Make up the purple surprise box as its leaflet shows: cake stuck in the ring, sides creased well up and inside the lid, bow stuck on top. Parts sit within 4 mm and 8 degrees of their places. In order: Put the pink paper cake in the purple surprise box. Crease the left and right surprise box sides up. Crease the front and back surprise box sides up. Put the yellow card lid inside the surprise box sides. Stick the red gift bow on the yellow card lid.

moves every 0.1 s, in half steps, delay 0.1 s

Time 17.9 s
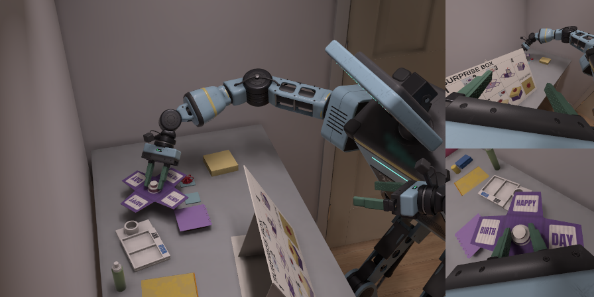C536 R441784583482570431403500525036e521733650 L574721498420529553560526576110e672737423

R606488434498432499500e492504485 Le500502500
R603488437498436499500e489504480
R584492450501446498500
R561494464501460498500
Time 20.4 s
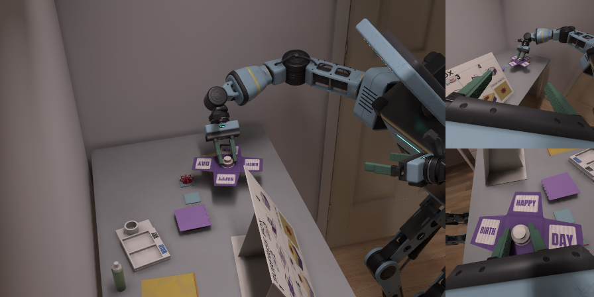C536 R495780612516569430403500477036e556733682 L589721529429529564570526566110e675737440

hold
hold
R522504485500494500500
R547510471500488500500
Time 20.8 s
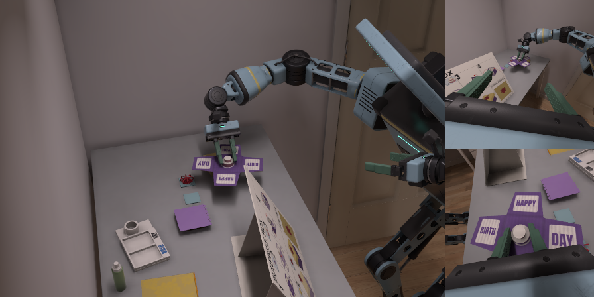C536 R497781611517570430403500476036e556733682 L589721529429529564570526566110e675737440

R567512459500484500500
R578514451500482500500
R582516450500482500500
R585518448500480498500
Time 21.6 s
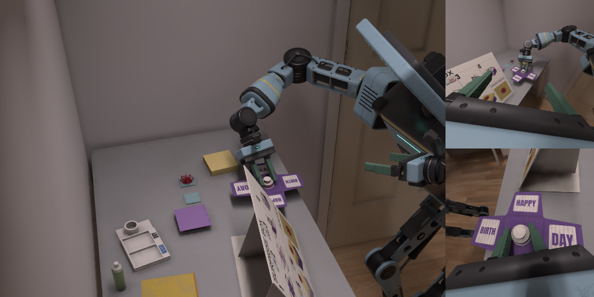C536 R529789590535570437413500451036e557733683 L589721529429529564570526566110e675737440

R520542487e493518491
R507538495500498500500e497518495
R502524500e498510498
Re500502500
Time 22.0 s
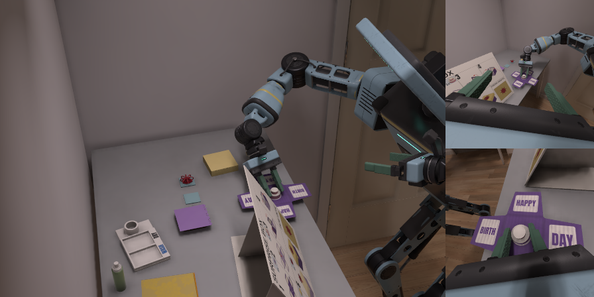C536 R532797589537569438414500449036e556736682 L589721529429529564570526566110e675736440

hold
hold
hold
R500508500
R500514502
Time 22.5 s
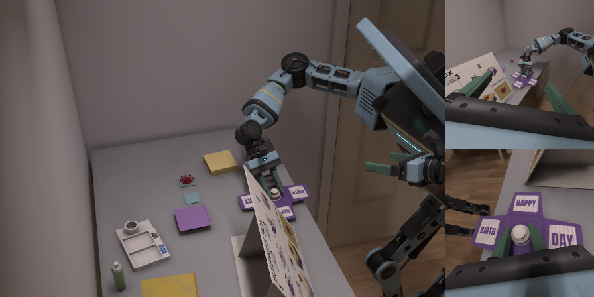C536 R532797589537569438414500449036e556736682 L589721529429529564570526566110e675737440

hold
R500502500
hold
hold
hold
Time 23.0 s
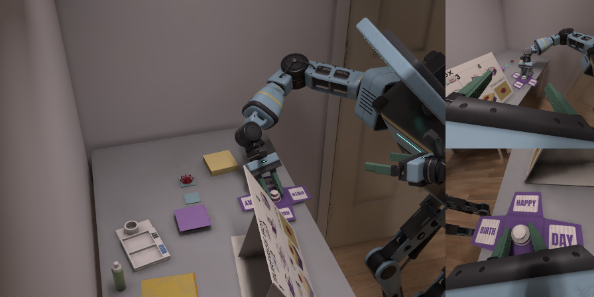C536 R532799589537569438414500449036e555737682 L589721529429529564570526566110e675737440

R500500500500500500519 L483512520500508490460
L462528541499518480460
L443542558496526471460
R498496502 L433550569493530465460
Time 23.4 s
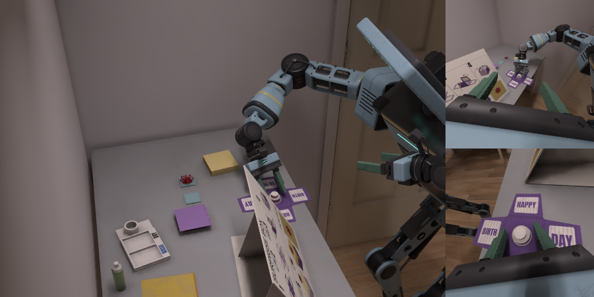C536 R532799589537570438414500449055e555737682 L584725535439536570578518559081e666737441

R493472503 L434556577491528464460
R481448505500504502460 L439562580487526468460
R450452495500514510460 L447568581486524472460e389498566
R416472481500524516460 L456574580485520476469
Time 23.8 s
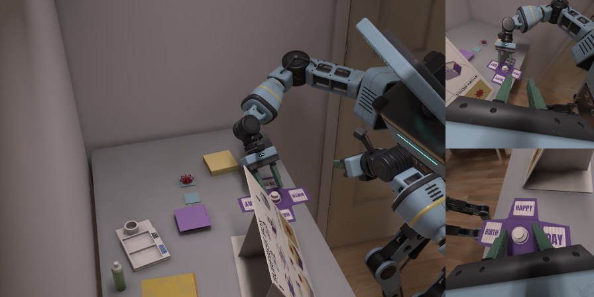C536 R529791589534570437412499452042e556734683 L570738552467555577592500539024e635739452

R395490472501532518465 L464580580485518480500
R393502470503534519500 L474582581487514482500
R409514474506528517500 L484588581488510486500
R430524481504522513500 L492590580489510490500
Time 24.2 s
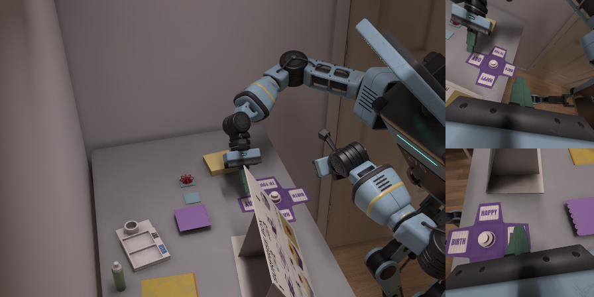C536 R505790583507575434404486474000e552731674 L562759573488568573596488527000e613742472

R459536490503514509500 L498592579491508493500
R484542498 L500592579491506493500
R496528499 L501588577491506495500
L501584571493506495500e472526563
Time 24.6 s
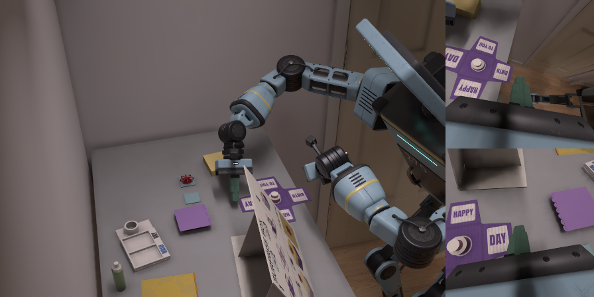C536 R499797582501575434403483480000e550733671 L562780590497573568596484522000e604749487

L502574551494504497500e483522546
Re501508504 L501560531496502497500
L500550514
L499542506
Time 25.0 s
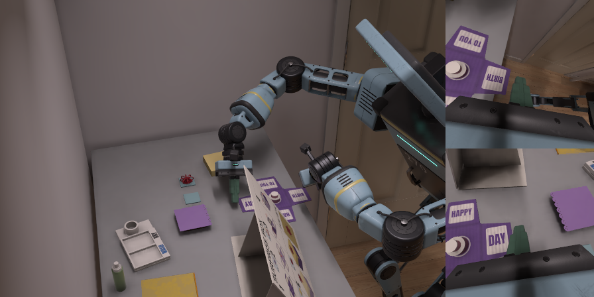C536 R499797582500575434404483480000e550735671 L563794598500575566596482520000e601755495

R500498500 L500524502
L500508500
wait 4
L500500500
hold
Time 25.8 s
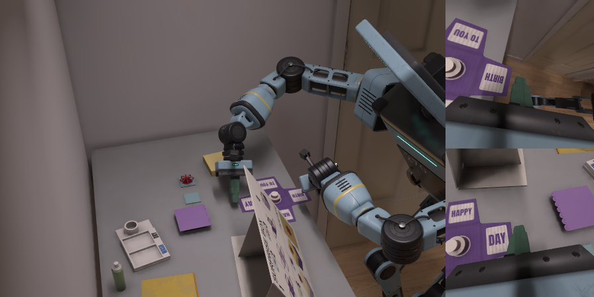C536 R499797582500575434404483480000e550734671 L563797599500575566596482520000e602757495

hold
R504510499 L497518506
R509520497500498500500 L495534509500498500500
R506522499 L495532507
R504514501 L496520501
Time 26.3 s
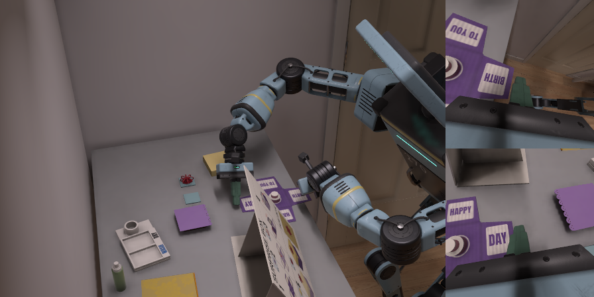C536 R500800581501575434404483479000e550735671 L562802600500575566596482521000e602759496

R502506500 L498510500
R502504500
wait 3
R504502501 L498500500
R506500501 L494500499
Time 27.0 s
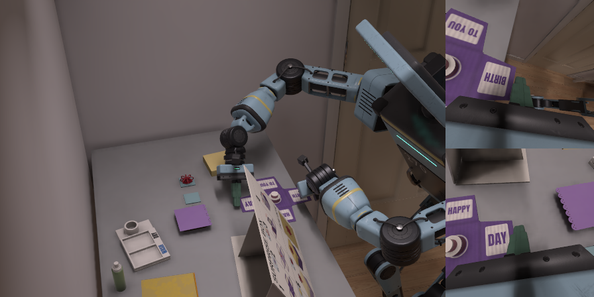C536 R500801581501575434404483479000e550736671 L562804600499575566596482521000e602760497

R508500501 L494500499
R506500501 L496500499
hold
hold
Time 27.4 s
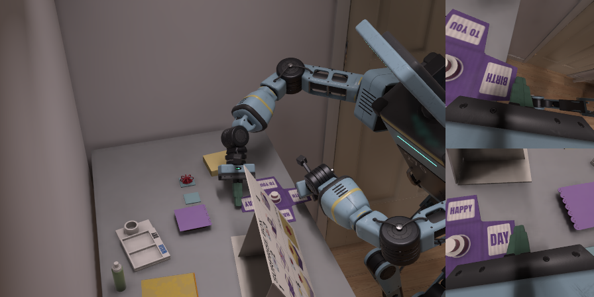C536 R502801582501575434404483479000e550736672 L561804600500575566596482521000e602761497

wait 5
R502498500 L498496500
R502492500 L498492500
R502486500 L496486499
R502484500 L496484497
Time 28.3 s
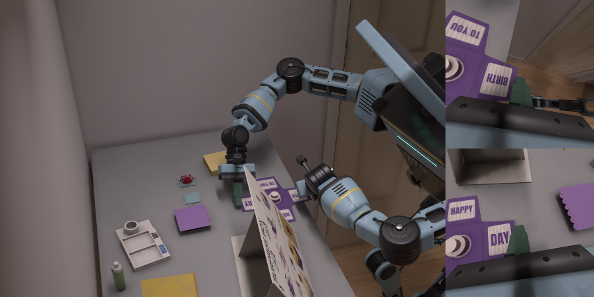C536 R502800582501575434404483479000e550735672 L561803600500575566596482521000e602760497

R506484501 L496482497
R508482503 L494480499
R508480503 L492478499
R508482501 L490480497
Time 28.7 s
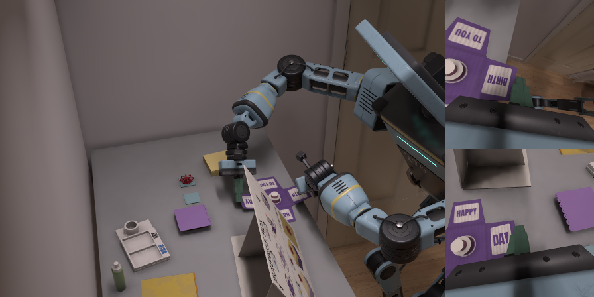C536 R502796582500575434404483479000e551733673 L560799600500575566596482521000e601758497

hold
R502496500
R502500500500500500500 L498500500
hold
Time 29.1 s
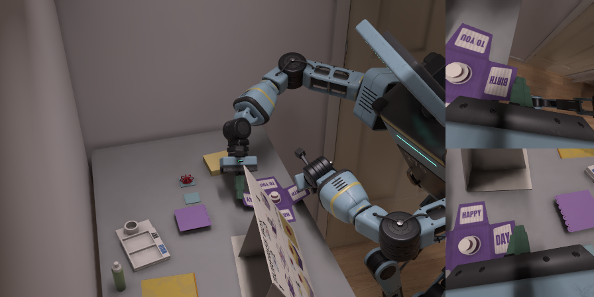C536 R503794582501575434404483479000e552732674 L559796600500575566596482521000e601757497

hold
hold
R496512499501500496500 L504512501499500504500
R490524499501500490500 L508522501497500508500
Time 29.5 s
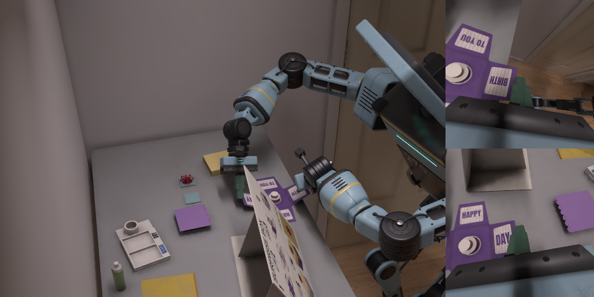C536 R503794582501575434404483479000e552732674 L559797600499575566596482521000e601757497

R490528497504500488500 L508526501496500512500
R492526497504500488500 L508522501498500514500
R496520499502500486500 L506518501498500514500
R498512500502500486500 L502510500498500514500
